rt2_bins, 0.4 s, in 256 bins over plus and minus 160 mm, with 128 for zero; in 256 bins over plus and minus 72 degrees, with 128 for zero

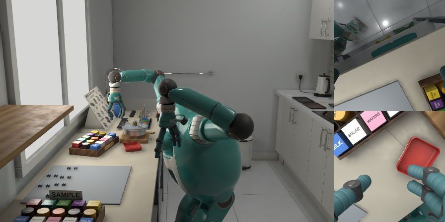R 310 -443 212, 0 0 -100, -90 -44 0, 46, tips 0 -32 145, 12 31 147, -12 31 147. L 267 359 272, -1 0 -100, 76 65 0, 126, tips 0 75 145, 12 -74 147, -12 -74 147. Base. Camera 697 1594 722, -32 -92 -23, -95 33 0

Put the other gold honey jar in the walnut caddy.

1 128 128 128 128 128 128 162 128 128 128 128 128 128 128 128 128 128 128 128 128 128 128 0 128 128 128 128 128 128 128 128 128 128 128 128
